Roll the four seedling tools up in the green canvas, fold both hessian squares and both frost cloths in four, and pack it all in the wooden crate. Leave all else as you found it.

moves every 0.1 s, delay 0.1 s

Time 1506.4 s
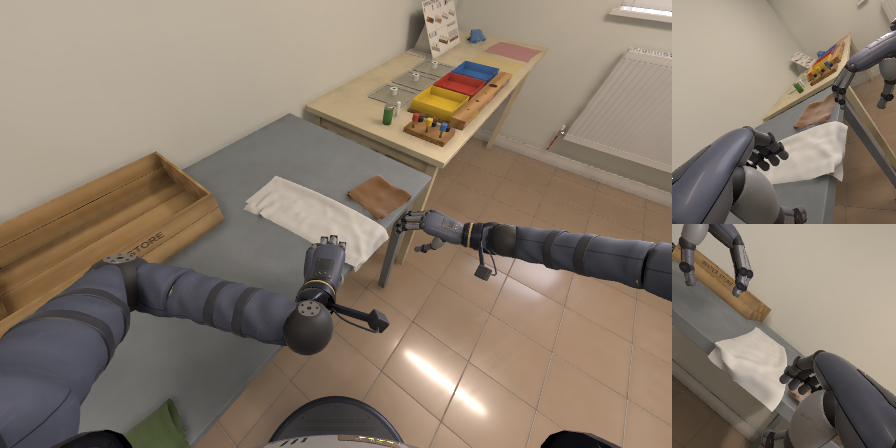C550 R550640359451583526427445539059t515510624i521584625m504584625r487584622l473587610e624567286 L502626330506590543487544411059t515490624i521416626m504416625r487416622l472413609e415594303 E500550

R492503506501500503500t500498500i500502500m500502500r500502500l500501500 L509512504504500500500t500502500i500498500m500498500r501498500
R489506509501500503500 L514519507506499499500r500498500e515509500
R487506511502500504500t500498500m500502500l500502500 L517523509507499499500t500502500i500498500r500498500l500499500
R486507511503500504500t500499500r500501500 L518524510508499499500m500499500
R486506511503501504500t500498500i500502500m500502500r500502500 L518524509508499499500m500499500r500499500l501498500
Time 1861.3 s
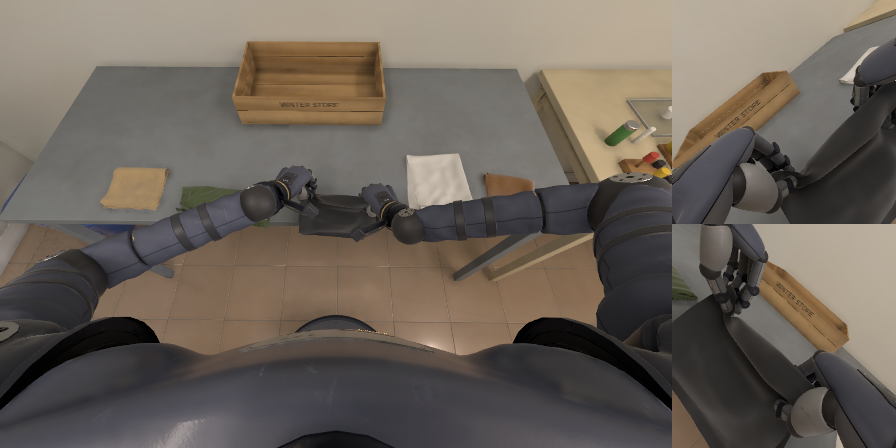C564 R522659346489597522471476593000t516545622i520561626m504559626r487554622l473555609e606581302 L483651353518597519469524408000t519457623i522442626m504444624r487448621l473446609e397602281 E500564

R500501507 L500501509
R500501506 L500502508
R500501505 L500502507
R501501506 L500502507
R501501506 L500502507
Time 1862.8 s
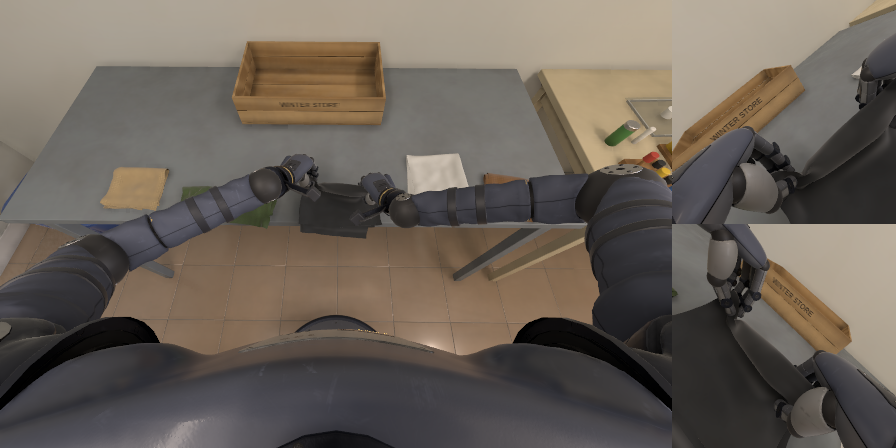C564 R522661356490597521471477593000t516545622i520561626m504559626r487554622l473555609e602580305 L483656366517597519469523408000t519457623i522442626m504444624r487448621l473446609e403602287 E500564

R500501506 L500503507
R500501506 L499503507
R500500506 L500503508
R500500506 L500503508499500501500
R501501506499500499500 L500502507e503495508
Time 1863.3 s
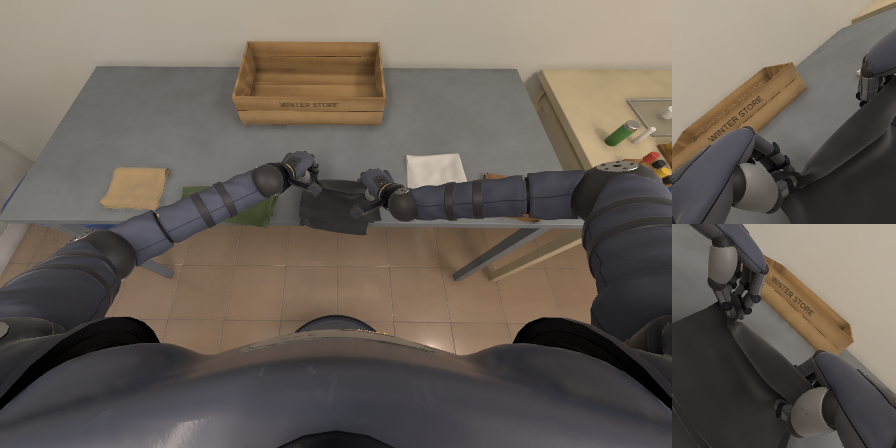C564 R522662359489597521471477593000t516545622i520561626m504559626r487554622l473555609e601580306 L483657369517597518469523408000t519457623i522442626m504444624r487448621l473446609e405602289 E500564

R501502506 L500502507
R500501506 L500503507
R500501506 L499503507
R500500506 L499502507
R500500506 L500503507500500501500
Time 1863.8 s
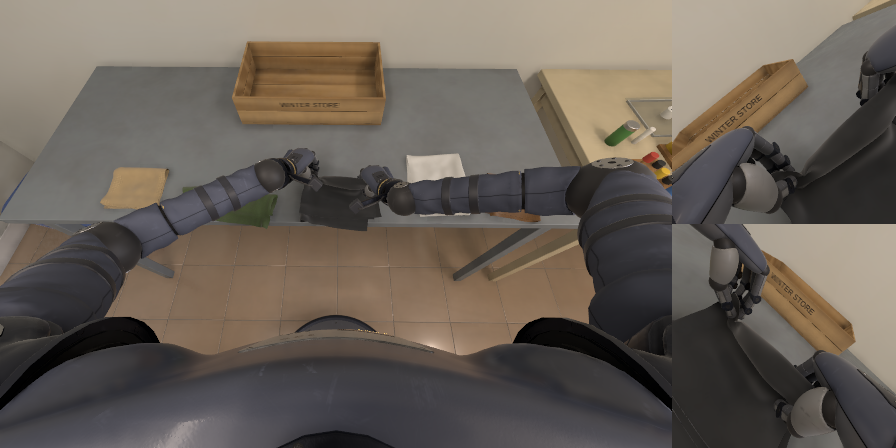C564 R522663362490598520470478593000t516545622i520561626m504559626r487554622l473555609e600579307 L483659373516597518469522408000t519457623i522442626m504444624r487448621l473446609e406601292 E500564

R501501506 L501503507
R501501506499500500500e497496504 L500502507
R500501506e496496505 L499502507
R500500506 L499502507499500501500
R500501505 L500502507
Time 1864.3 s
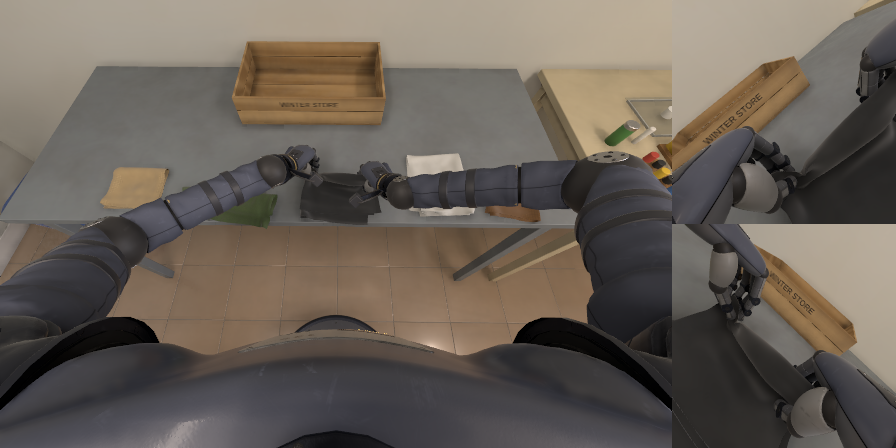C564 R522663366491598519470479593000t516545622i520561626m504559626r487554622l473555609e598578309 L483660378515597517469521407000t519457623i522442626m504444624r487448621l473446609e409600295 E500564

R501500506 L500502507
R501501506 L500502507
R501501505 L500502507
R500500505499501500500 L500502506
R500500506 L499502506
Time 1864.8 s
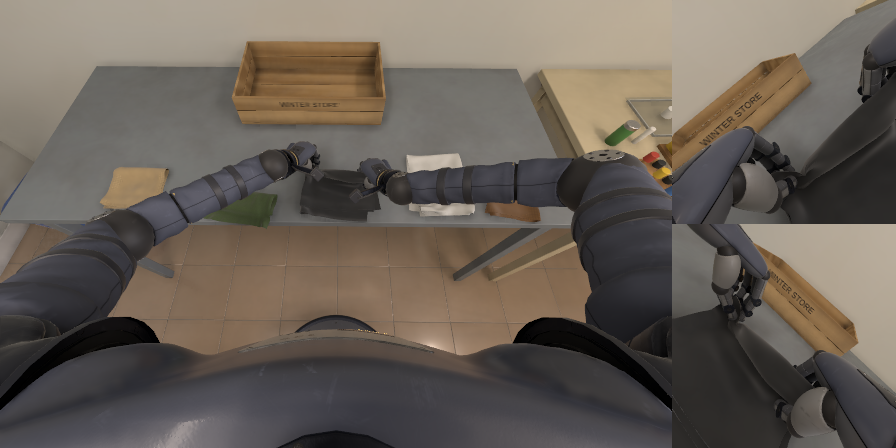C564 R522664369491598518471480594000t516545622i520561626m504559626r487554622l473555609e596578310 L483662382515598517469521407000t519457623i522442626m504444624r487448621l473446609e412600297 E500564

R500500506500500500500 L500501507
R500501506 L500501507
R501501506 L500501507499500501500
R500500505 L500502506
R500500506 L500502506
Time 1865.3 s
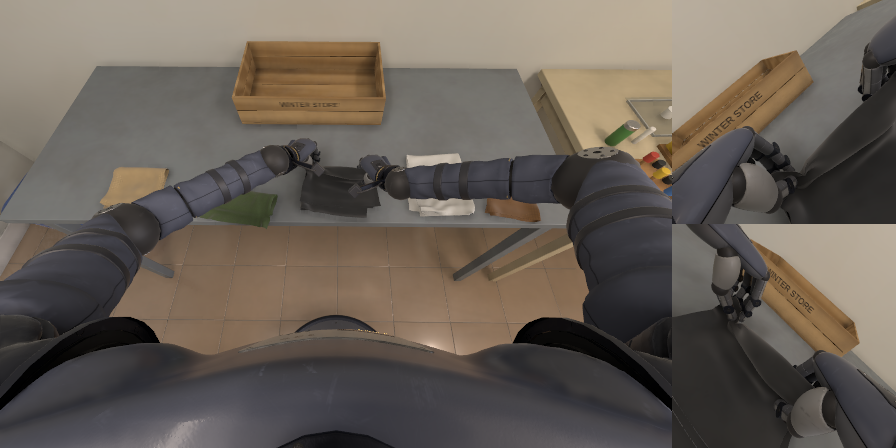C564 R522664372491598518471480594000t516545622i520561626m504559626r487554622l473555609e595578311 L484662385514598516468520407000t519457623i522442626m504444624r487448621l473446609e414599299 E500564

R501500506499500500500 L499502506
R501500506 L499501507
R501501506 L500502507
R500501505 L500502506500499501500
R500500505 L500502506
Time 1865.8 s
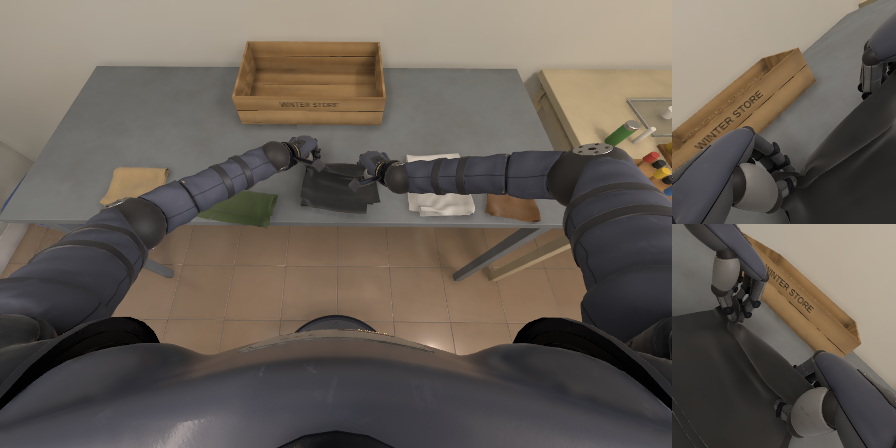C564 R522665376491598517471481594000t516545622i520561626m504559626r487554622l473555609e593577312 L484664389514598516468519407000t519457623i522442626m504444624r487448621l473446609e417598301 E500564

R501500506 L499501506
R500501506e495496504 L500501506
R500500505e495495505 L500501507
R501500506499500499500e496497503 L500501507
R501500506e497499502 L499501506499500501500
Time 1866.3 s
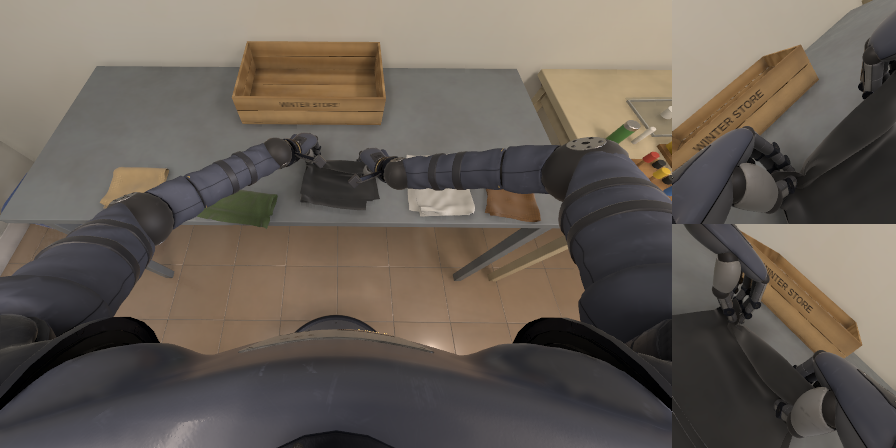C564 R522665379491598517471481594000t516545622i520561626m504559626r487554622l473555609e591576314 L484664392513598516469519407000t519457623i522442626m504444624r487448621l473446609e420597303 E500564

R500500505e496501502 L499501506
R500501505e496499502 L500502506
R501501506 L500501506
R501500506 L500501505
R500499505 L499501505
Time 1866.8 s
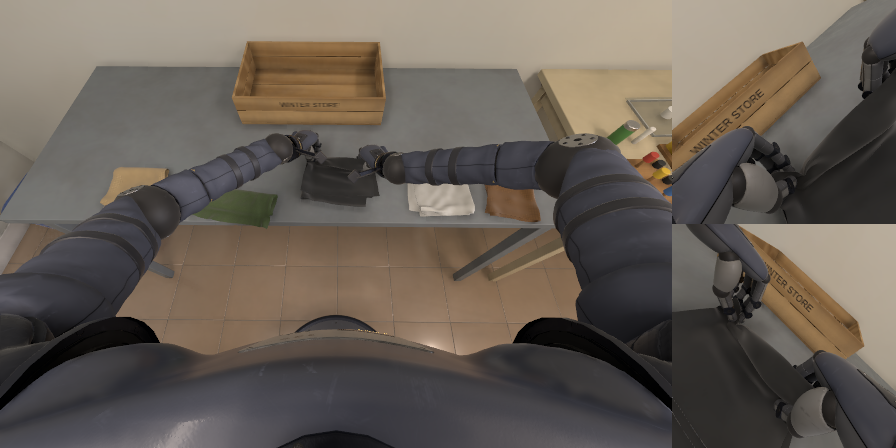C564 R522666383492598516470482594000t516545622i520561626m504559626r487554622l473555609e588576315 L484665396513598515469518407000t519457623i522442626m504444624r487448621l473446609e423595306 E500564

R500500504 L500501505
R500500503 L500501504
R501500502 L500500503
L499500501500500501500
L499500500
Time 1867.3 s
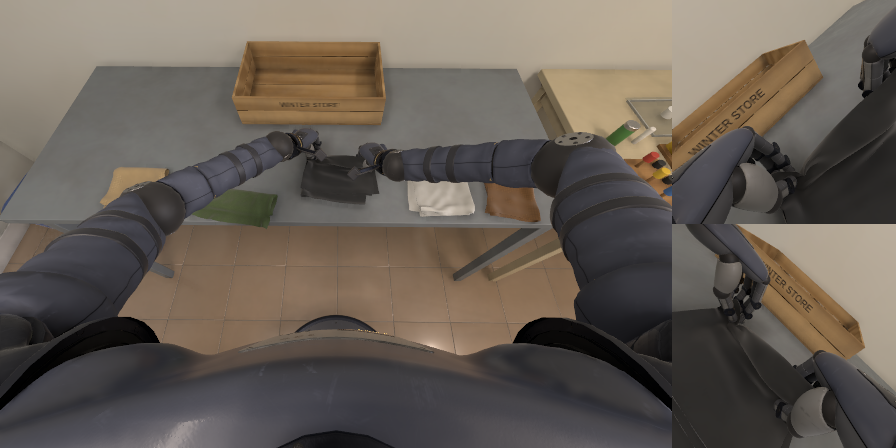C564 R522666384492598516470482594000t516545621i520561626m504559626r487554622l473555609e587576316 L484665397513598515469518407000t519457623i522442626m504444624r487448621l473446609e425595307 E500564

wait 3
L500500500
E500494
E500478
E500464
E500464
hold
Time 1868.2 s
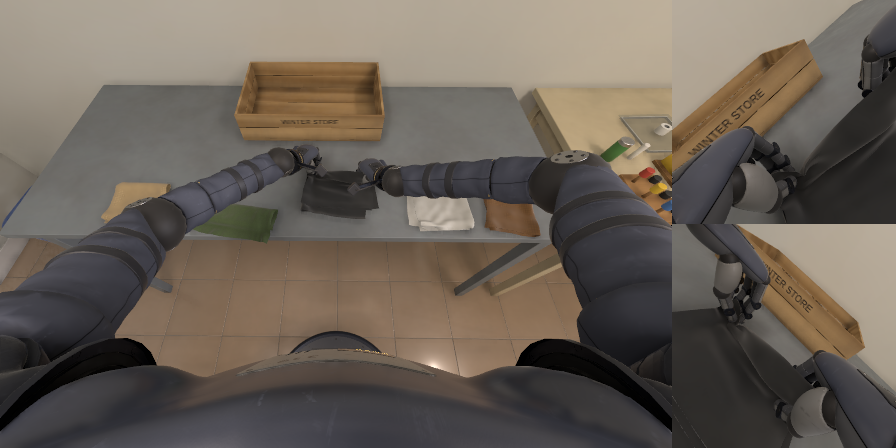C558 R522667383492598516471482594000t516545622i520561626m504559626r487554622l473555609e587577314 L484667396512598514469518407000t519457623i522442626m504444624r487448621l473446609e425596306 E500558

hold
hold
hold
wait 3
R500499501t501512495i500488496m500494497 Lt498489496i499510497m500503499
R500498501499500500500t501510496 L499499500t498491496m500502499
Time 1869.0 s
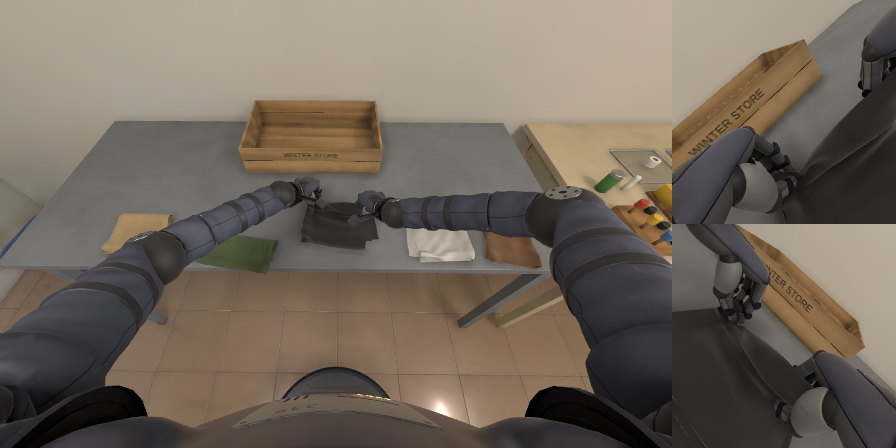C555 R522668382492598516471482594000t516545622i520561626m504559626r487554622l473555609e587578313 L484668395512598514469518407000t519457623i522442626m504444624r487448621l473446609e425597305 E500555

R500497500t501505498i500491497m500496498r500502500l500502500 L499498500t498495498i499507498m500501500r500498501l500498500
R500497500t500495501i500496499m500500499r500506500l500506500 L500498501t497503500i499501499m500498500r500494501l500494500
R501497500t499485503i500503500m500506500r500511500l499511500 L500498501t497511501i499496499m500494500r500491500l500490500
R500497501t499487503i500501500m500504500r500507499l500507500 L501498500t497509502i500497500m500496501l500493500
R500497502t499484502i501508500m500508500r500509500l500508500 L501498500t499511501i500493500m500493500r500492500l500492500
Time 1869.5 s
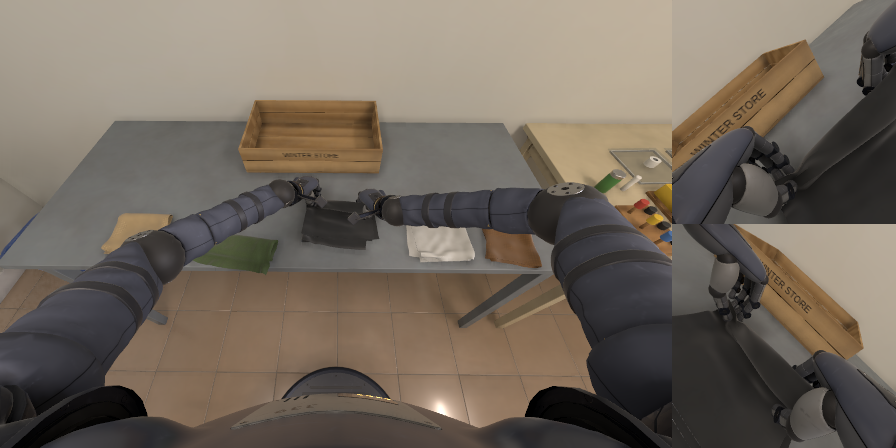C555 R523666382492599515471483594010t515536624i521562626m504562625r487562622l472564609e587576313 L483667395512598514469517407009t516464623i521441625m504440625r487441622l473438609e425596305 E500555

R499497502t500495500i500503500m500502500r500502500l500503500 L501498501t500506500m500496500l500495500
R500497501t500493500i500507500m500507500r500507500l500508500 L500498501t500506500i500494500m500494500r500494500l500494500
R500497501t500498500i500502500m500503500r500502500l500503500 L500498500t500503500i500497500m500497500l500497500
R500497502t500494500i500506500m500507500r500507500l500506500 L500498500t500504500i500496500m500496500r500496500l500496500
R500498503t500498500i500502500m500502500r500502500l500502500 L500498501t500504500i500497500m500497500r500496500l500497500
